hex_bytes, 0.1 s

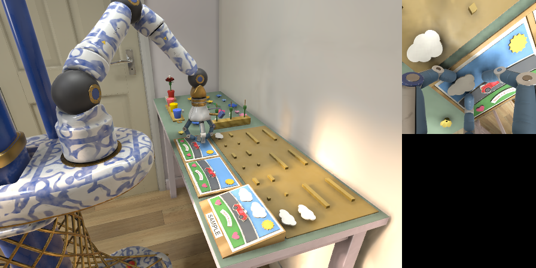R -14 464 883, 2 99 -11, -77 -6 -64, 48, tips 0 -32 132, 27 16 132, -27 16 133. Base. Camera 470, -1 44 90, 100 3 0

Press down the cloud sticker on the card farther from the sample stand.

8038027D5800800800AA6800800800800800800800800800800800800
